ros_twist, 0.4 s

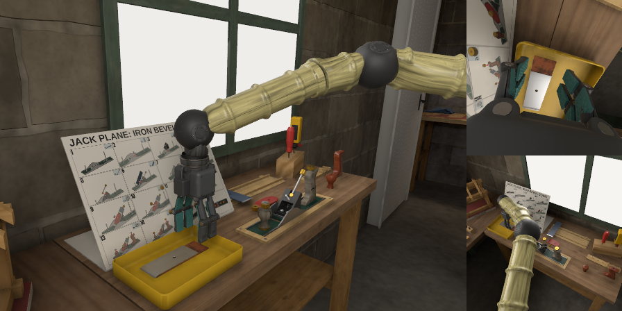R 978 -37 60, -1 0 -100, -87 50 1, 66. Base. Camera 773 658 426, 17 -95 -26, -98 -18 3

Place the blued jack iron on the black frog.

twist: {linear: {x: -0.040, y: -0.088, z: 0.080}, angular: {x: 0.00, y: -0.01, z: -0.41}}
gripper: {position: 0.066}
cmd_vel: {linear: {x: 0.000, y: 0.000}, angular: {z: 0.000}}
